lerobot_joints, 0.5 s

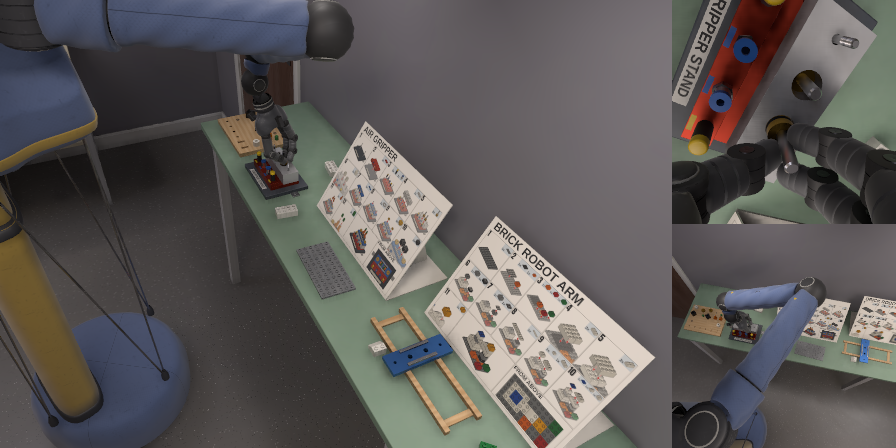R joints 87 41 -116 117 -73 -30 157, 655 -264 94, 23 -18 -96, 96 18 20, 0, tips 0 -12 177, 15 11 178, -15 6 176. Torso joints 912. Base. Camera -207 -1364 1004, 54 54 -65, 73 -69 4
{"j1.pos": 87.0, "j2.pos": 41.3, "j3.pos": -115.9, "j4.pos": 117.4, "j5.pos": -73.5, "j6.pos": -30.4, "j7.pos": 157.4, "grip.pos": 0, "thumb_x.pos": 0.0, "thumb_y.pos": -11.7, "thumb_z.pos": 176.6, "index_x.pos": 15.2, "index_y.pos": 11.3, "index_z.pos": 177.6, "middle_x.pos": -15.2, "middle_y.pos": 5.6, "middle_z.pos": 176.0, "t1.pos": 912.5, "forward.pos": 0.0, "left.pos": 0.0, "turn_left.pos": 0.0}

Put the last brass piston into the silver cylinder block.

{"j1.pos": 86.4, "j2.pos": 41.2, "j3.pos": -116.0, "j4.pos": 117.0, "j5.pos": -73.0, "j6.pos": -30.9, "j7.pos": 157.1, "grip.pos": 0, "thumb_x.pos": 0.0, "thumb_y.pos": -6.2, "thumb_z.pos": 174.3, "index_x.pos": 15.2, "index_y.pos": 2.2, "index_z.pos": 174.0, "middle_x.pos": -15.2, "middle_y.pos": 5.0, "middle_z.pos": 175.7, "t1.pos": 912.5, "forward.pos": 0.0, "left.pos": -0.1, "turn_left.pos": 0.0}
